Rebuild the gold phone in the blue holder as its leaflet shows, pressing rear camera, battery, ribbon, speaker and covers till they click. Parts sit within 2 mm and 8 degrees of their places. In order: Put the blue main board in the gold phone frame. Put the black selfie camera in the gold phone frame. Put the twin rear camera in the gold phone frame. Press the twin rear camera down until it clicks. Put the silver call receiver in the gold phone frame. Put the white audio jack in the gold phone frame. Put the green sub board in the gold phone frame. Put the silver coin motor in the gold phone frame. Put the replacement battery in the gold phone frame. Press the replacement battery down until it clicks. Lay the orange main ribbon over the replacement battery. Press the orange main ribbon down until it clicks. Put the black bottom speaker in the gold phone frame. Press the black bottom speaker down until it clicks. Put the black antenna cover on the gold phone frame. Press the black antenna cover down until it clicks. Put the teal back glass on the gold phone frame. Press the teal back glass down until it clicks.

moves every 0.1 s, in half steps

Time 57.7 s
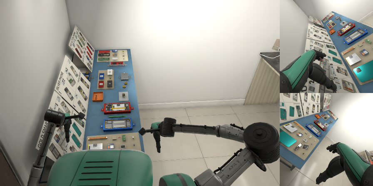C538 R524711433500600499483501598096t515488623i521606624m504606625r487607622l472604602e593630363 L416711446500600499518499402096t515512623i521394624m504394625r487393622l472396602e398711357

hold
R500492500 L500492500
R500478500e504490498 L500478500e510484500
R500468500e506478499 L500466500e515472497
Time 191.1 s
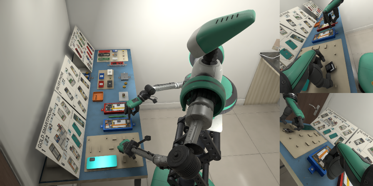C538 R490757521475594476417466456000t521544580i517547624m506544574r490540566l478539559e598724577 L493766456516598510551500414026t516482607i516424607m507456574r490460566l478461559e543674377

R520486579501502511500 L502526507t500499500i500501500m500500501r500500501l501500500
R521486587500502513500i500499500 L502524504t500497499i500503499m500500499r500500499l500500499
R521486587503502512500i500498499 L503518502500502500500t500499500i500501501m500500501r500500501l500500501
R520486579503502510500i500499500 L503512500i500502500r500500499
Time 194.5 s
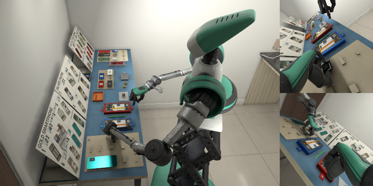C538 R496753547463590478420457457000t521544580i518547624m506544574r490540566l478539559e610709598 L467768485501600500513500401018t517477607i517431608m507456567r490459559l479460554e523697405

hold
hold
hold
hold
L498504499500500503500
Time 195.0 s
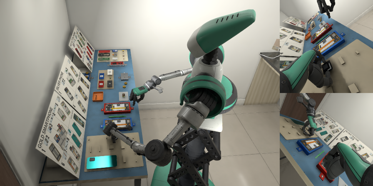C538 R496753547463590478420457457000t521544580i518547624m506544574r490540566l478539559e610709598 L467769485501600500513500401018t517477607i517431608m507456567r490459559l479460554e523697405

L497508500
L499508502500500503500
L499506502
hold
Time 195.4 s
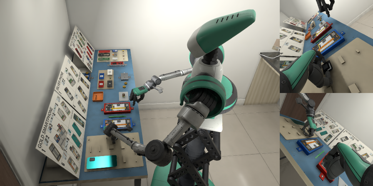C538 R496753547463590478420457457000t521544580i518547624m506544574r490540566l478539559e610709598 L466770486499600501512501401018t517477606i517431608m507456567r490459559l479460554e524698405

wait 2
Lt500498500i500502500
Lt499500500i500501500
Lt500501500i500499500
Lt500502500i500498500
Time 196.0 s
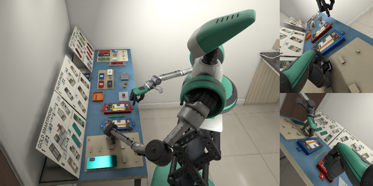C538 R496753547463590478420457457000t521544580i518547624m506544574r490540566l478539559e610709598 L466770486499600500513501401018t517477606i517431608m507456567r490459559l479460554e524698405

Lt500503500i500497500
Lt500504500i500496500
Lt500502500
Lm500500503r500500502l500500502
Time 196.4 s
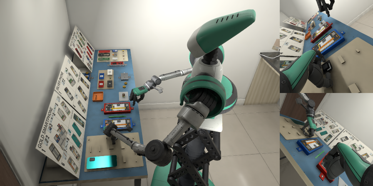C538 R496753547463590478420457457000t521544580i518547624m506544574r490540566l478539559e610709598 L466770485499600500513501401025t517481606i517426608m507456567r490459559l479460554e524698405

L502496501m500500505r500501505l500502503
L502488501m500500506
L500482500500494500500t499503500i499497499r500501503l501501503
L498482499500480500500r500500502
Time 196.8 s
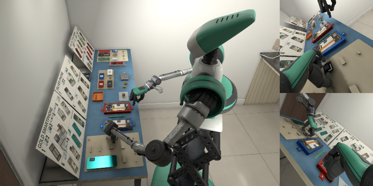C538 R496753547463590478420457457000t521544580i518547624m506544574r490540566l478539559e610709598 L466768486499600500516501401026t516482607i516424607m507457573r490460564l479461558e524697404

L501486498500470500500i499497500m500500501r500500502
L501490498500466500500l500500501
L502492501501466498500
L500494500500466500500
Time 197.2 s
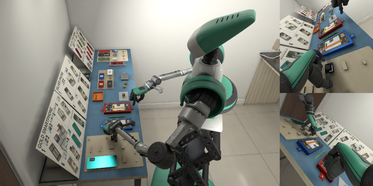C538 R496753547463590478420457457000t521544580i518547624m506544574r490540566l478539559e610709598 L467766485499600500541500409029t516483607i516422608m507457574r490460566l479461559e526696400

L500498500500466500500
L500500500500466500500
L500500500500466500500
L502500501501466498500e508510499
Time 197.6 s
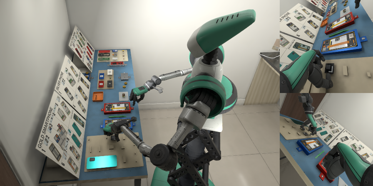C538 R496753547463590478420457457000t521544580i518547624m506544574r490540566l478539559e610709598 L467766485499600500563500422029t516483607i516422608m507457574r490460566l479461559e529698399

L502500501501464498500
L500500500500464500500
L500498500500466500500
L500498500500466500500
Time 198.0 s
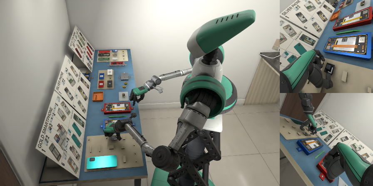C538 R496753547463590478420457457000t521544580i518547624m506544574r490540566l478539559e610710598 L466766485500600500579500438029t516483607i516422608m507457574r490460566l479461559e531701400

L501500498500464500500
L501500498498464499500
L500500500498466499500
L500500500500466500500
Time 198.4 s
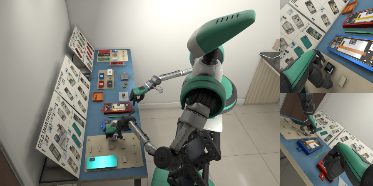C538 R496753547463590478420457457000t521544580i518547624m506544574r490540566l478539559e610710598 L467766485500600500592500462029t516483607i516422608m507457574r490460566l479461559e534706404

L502500501500466500500
L500500500498466499500
L500500500498466499500
L500500500500466500500
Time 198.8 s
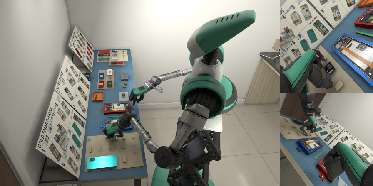C538 R496753547463590478420457457000t521544580i518547624m506544574r490540566l478539559e610710598 L467766485501600500599499487029t516483607i516422608m507457574r490460566l479461559e535711409

L500500500500466500500e499514527
L500500500498466499500
L500500500497474500500
L502500501499488502500
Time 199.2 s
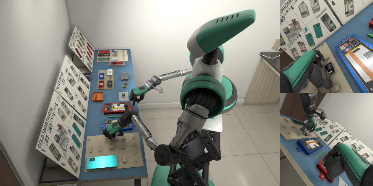C538 R496753547463590478420457457000t521544580i518547624m506544574r490540566l478539559e610710598 L467766485500600500599500512029t516483607i516422608m507457574r490460566l479461559e535714414

L502500501500496500500
hold
hold
hold
L500512497500502500500t500499500i500501500
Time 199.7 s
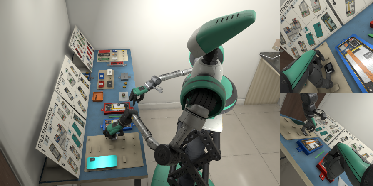C538 R496753547463590478420457457000t521544580i518547624m506544574r490540566l478539559e610710598 L467766485501600500599499512029t516483607i516422608m507457574r490460566l479461559e536714415

L502524494t500497499i500504499m500500498r500500498l500499499
L504524495t500499500i500501500m500500501r499500500l500500501
L501516498t501497499i501503499m500500499r500500499l500500499
Lt501500500i500501500m500500501r500500501l500500501
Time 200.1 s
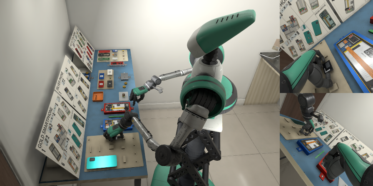C538 R496753547463590478420457457000t521544580i518547624m506544574r490540566l478539559e610710598 L467770484501600500599499511026t516481606i516425607m507457574r490460565l478461559e537715415

L500502500t500498500i500502500l501500500
Lt500499501i500502501
Lt500496500i500504500
Li501505500
Lt500501500i500501500
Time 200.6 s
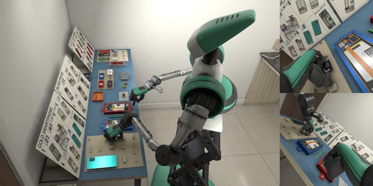C538 R496753547463590478420457457000t521544580i518547624m506544574r490540566l478539559e610710598 L467770484501600500599500511022t516479606i517429608m507457574r490460566l479461559e537715415

Lt500499499i500502499m500500499r500500499l500500499
Lm500500497r500500497l500500498
Lt501496499i501503499l500500497
Lm500500497r500500497
Lm500500497r500500497l501499498
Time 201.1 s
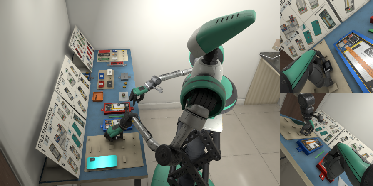C538 R496753547463590478420457457000t521544580i518547624m506544574r490540566l478539559e610710598 L467770484501600500599499511021t516478606i517429607m507457571r490460563l479461557e537715415

Lt500498500i500503500m500500497l500499498
Lm500500497r500499498
L500500500
L500490500500504500500
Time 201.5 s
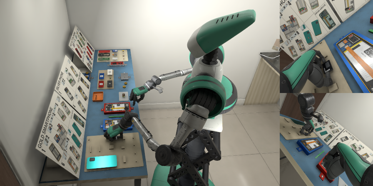C538 R496753547463590478420457457000t521544580i518547624m506544574r490540566l478539559e610710598 L467770484500600500599500511020t517478606i517429608m507456567r490459560l479460555e537715415

L500478500500508500500r499499498l500499499
L498474503500518500500t500497500i500504499m500499499
L497478508500530500500
L494486511500534500500
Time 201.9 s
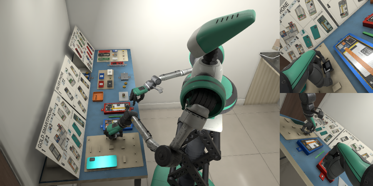C538 R496753547463590478420457457000t521544580i518547624m506544574r490540566l478539559e610710598 L467766485501600500600499498020t517478607i517430608m507456566r490458559l478459554e535713411

L493490515500536500500
L491492518500536500500
L491494518502534501500
L489494517502534501500
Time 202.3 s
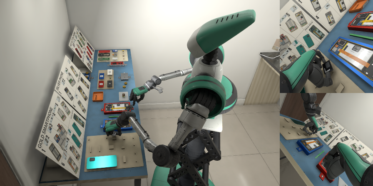C538 R496753547463590478420457457000t521544580i518547624m506544574r490540566l478539559e610710598 L465764489500600499596500472021t516478607i517430608m507455566r490458559l478459554e533709409

L491496518500534500500
L491496518500534500500e478480496
L491498518501534498500
L489498517501536498500
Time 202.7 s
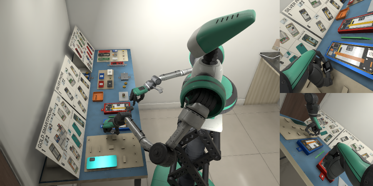C538 R496753547463590478420457457000t521544580i518547624m506544574r490540566l478539559e610710598 L463764492500600499587499451021t516478607i517430608m507455566r490458559l478459554e528706409

L491498518500536500500
L491498518502534501500
L491498518503534500500
L491500518500534500500
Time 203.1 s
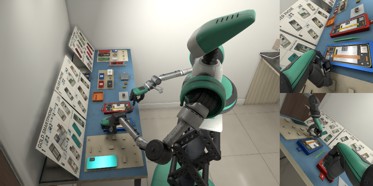C538 R496753547463590478420457457000t521544580i518547624m506544574r490540566l478539559e610710598 L461764497501600500568499427021t516478607i517430608m507455566r490458559l478459554e524703410

L491498518500534500500
L491500518500534500500
L489500517500534500500
L491500518500536500500
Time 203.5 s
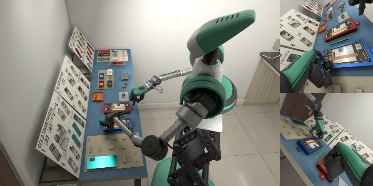C538 R496753547463590478420457457000t521544580i518547624m506544574r490540566l478539559e610710598 L459764500501600499550499414021t516478607i517430608m507455566r490458559l478459554e519701415

L491498518500536500500
L491498518500534500500
L489500517502534501500
L491502518502532501500
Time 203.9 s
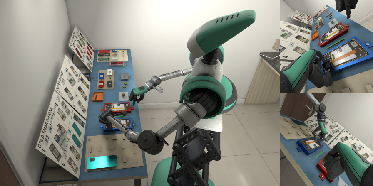C538 R496753547463590478420457457000t521544580i518547624m506544574r490540566l478539559e610710598 L457764504501600499526499403021t516478607i517430608m507455566r490458559l478459554e515700421

L490502520500528500500
L493506515500516500500
L495508509
hold
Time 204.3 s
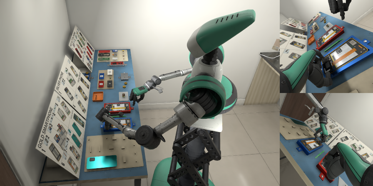C538 R496753547463590478420457457000t521544580i518547624m506544574r490540566l478539559e610710598 L455765508501600500510500400021t516478607i517430608m507455566r490458559l478459554e513700428

L500502500500500500500
hold
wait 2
L499504502
L499508502499500502500
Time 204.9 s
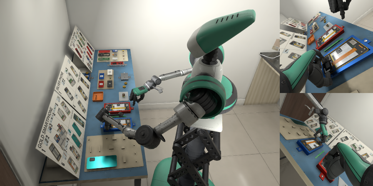C538 R496753547463590478420457457000t521544580i518547624m506544574r490540566l478539559e610710598 L455766508501600500510500400021t516478607i517430608m507455566r490458559l478459554e513700429

L499508502499498502500
hold
L500502500
hold
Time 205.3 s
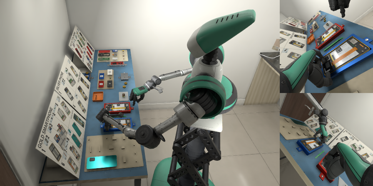C538 R496753547463590478420457457000t521544580i518547624m506544574r490540566l478539559e610710598 L455767509500600499511499401021t516478607i517430608m507455566r490458559l478459554e513700429

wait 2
Lt500498499i500502499
Lt500500499i500501500
Lt500501500i500499500
Lt500502500i500498500
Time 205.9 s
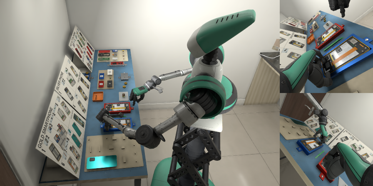C538 R496753547463590478420457457000t521544580i518547624m506544574r490540566l478539559e610710598 L455767509500600499511499401021t516478607i517430608m507455566r490458559l478459554e513700429

Lt500503500i500497500
Lt499504500i499495500m500500501r500500501l500500501
Lm500501504r500502503l500500502
Lt500501500m500501505r500501505
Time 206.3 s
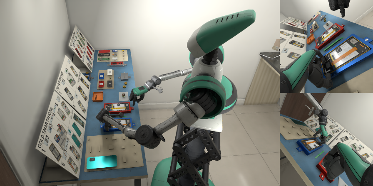C538 R496753547463590478420457457000t521544580i518547624m506544574r490540566l478539559e610710598 L455767509500600499511499401027t516482607i516425608m507456567r490459560l478459554e513700429

L501490498m500501505
L501472496r500500502l500500502
L499462472t499505504i499495504m500500502r500500502
L497468432t499510511i499489512m500500502e506482439
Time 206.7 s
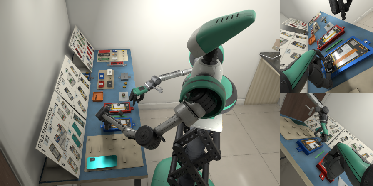C538 R496753547463590478420457457000t521544580i518547624m506544574r490540566l478539559e610710598 L455762506500600499511499401029t516483608i516423609m507457572r490460564l478459557e513699425

R493500492 L497482402t499512515i499485516r500500502l501500501
R482500481 L497492392t500515513i500487512
R462502464501500496500 L497496392t502513507i500490505
R441504445499498492500 L497498392t500509502i500494501l500501501
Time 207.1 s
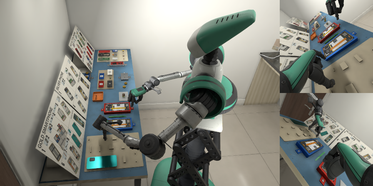C538 R492754543464591478420458457000t521544580i518547624m506544574r490540566l478539559e606714594 L454760484499600499511499401056t516501624i515404625m507457574r490460566l478459558e518696410

R427502434497498490500 L496500391
R421502429499500492500 L496498391501498498500
R420504426499500492500 L497498389
R422504425499498492500 L498498390l501500501e520474457
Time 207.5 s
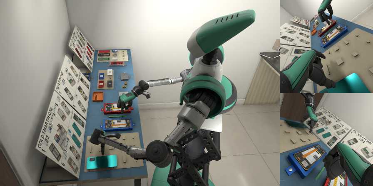C538 R475755527471593477418463457000t521544580i518547624m506544574r490540566l478539559e587721581 L453759460500600500512500401061t515505624i515401625m507457574r490460566l478460558e524692398

R420504426499500492500 L497500402
R422508428498500493500 L495504421l501501501
R438516440498500496500e427482457 L499510449
R460524464e453482479 L501514476
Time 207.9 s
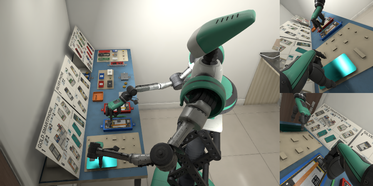C538 R460757512477594475416468456000t521544580i518547624m506544574r490540566l478539559e568719569 L453760443500600500511500401061t515505624i515401625m507457574r490460566l479461560e527689393

R481526485 L500512493
R495522496
R502514501 L502500501
hold
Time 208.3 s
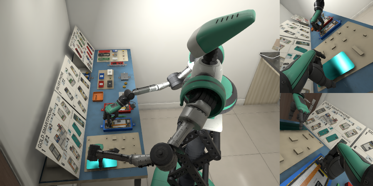C538 R457762510476594475416467456000t521544580i518547624m506544574r490540566l478539559e565718567 L453762442500600500511500401061t515505624i515401625m507457574r490460566l479461560e527689393

hold
hold
R499508502
R497514500
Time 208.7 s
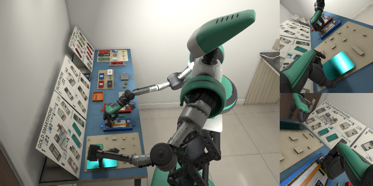C538 R457763510476594475416467456000t521544580i518547624m506544574r490540566l478539559e565718567 L453762442500600500511500401061t515505624i515401625m507457574r490460566l479461560e527689393

R498516499
R501516498i499501500
R503522500
R502526501
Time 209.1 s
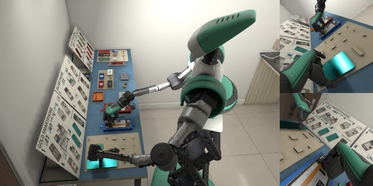C538 R457764510475594475417466457000t521544580i518546624m506544574r490540566l478539559e565718566 L453762442500600500511500401061t515505624i515401625m507457574r490460566l479461560e527689393

R502528501
R503528502i500502501
Ri499502501
Ri499503501
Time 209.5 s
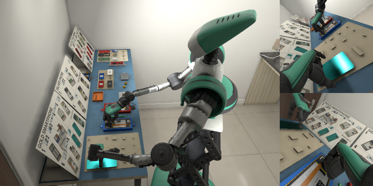C538 R457764510474593474417465457000t521544580i518545624m506544574r490540566l478539559e565718566 L453762442500600500511500401061t515505624i515401625m507457574r490460566l479461560e527689393

R504514501i499504501
R504500501i499505502
R500480500i499503501
R500462500i499504501
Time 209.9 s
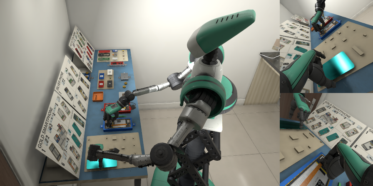C538 R457763510476594475416467456000t521544580i517549625m506544574r490540566l478539559e565718567 L453762442500600500511500401061t515505624i515401625m507457574r490460566l479461560e527689393

R502470501i500498500
R503488500
hold
hold
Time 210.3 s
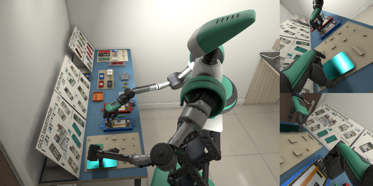C538 R457758510476594475416467456000t521544580i517548625m506544574r490540566l478539559e565718567 L453762442500600500511500401061t515505624i515401625m507457574r490460566l479461560e527689393

Ri500499500
hold
hold
Lt500501500i502499500m499500504
